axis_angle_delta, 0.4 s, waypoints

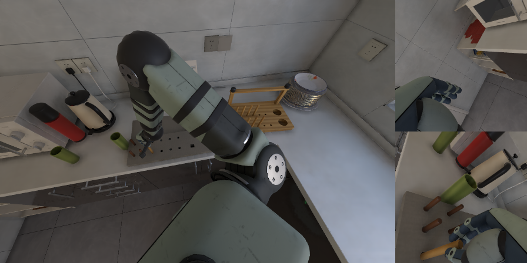R 492 -112 917, -1 0 -100, 98 19 -1, 7, tips 13 29 104, 20 48 106, 5 49 105, -9 34 55. L 411 457 1154, 1 0 -100, -82 -58 -1, 81, tips 13 10 103, 18 -89 104, 3 -89 105, -11 -90 102. Base. Head -48 56. Camera 101 -51 1501, 37 -41 -83, -74 -67 0

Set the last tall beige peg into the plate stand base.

right position: 0.0 -0.1 2.3; gripper: 0.0; thumb: 0.1 1.3 -0.5; index: -0.1 -0.6 -0.3; middle: 0.0 -0.6 -0.3; ring: 0.0 0.0 -0.3
left position: 0.0 0.0 0.0; rotation: 0.98 0.16 -0.08 0.1
base: 0.0 0.0 0.0
head: 0.1 0.0
